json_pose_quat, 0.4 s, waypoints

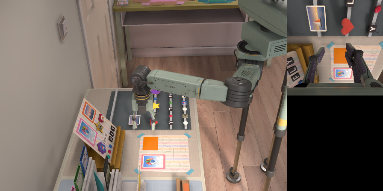R 748 42 61, 0 0 -100, -93 37 0, 61. Base. Camera 1050 1100 1031, -22 -77 -60, -95 32 -6
{"arm": {"position": [0.748, 0.042, 0.061], "rotation": [0.001, -0.559, 0.829, 0.002], "gripper": 0.061}, "base": [0.000, 0.000, 0.000]}

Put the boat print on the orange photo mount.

{"arm": {"position": [0.762, -0.039, 0.054], "rotation": [0.000, -0.559, 0.829, 0.000]}}
